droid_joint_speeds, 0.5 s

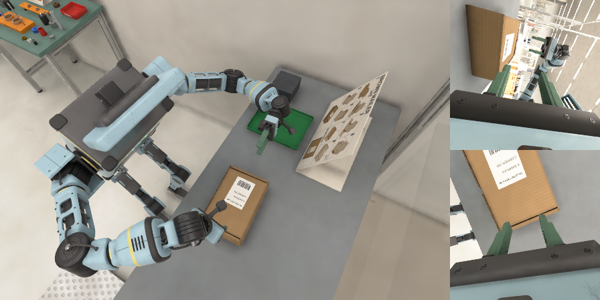R joints 140 30 -92 79 116 -80 -36, 598 -97 979, 3 39 -92, 100 -7 1, 50. L joints 83 55 -38 88 145 -66 18, 566 232 965, 11 -99 -8, 1 -8 100, 50. Torso joints 298. Base. Camera 814 -254 1864, -34 39 -86, 82 56 -7

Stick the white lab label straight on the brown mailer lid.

[0.02, 0.05, -0.02, -0.01, 0.03, -0.03, -0.06, 0.55, 0.00, 0.00, 0.00, 0.00, 0.00, 0.00, 0.00, 0.54, -0.001, 0.000, 0.000, 0.000]
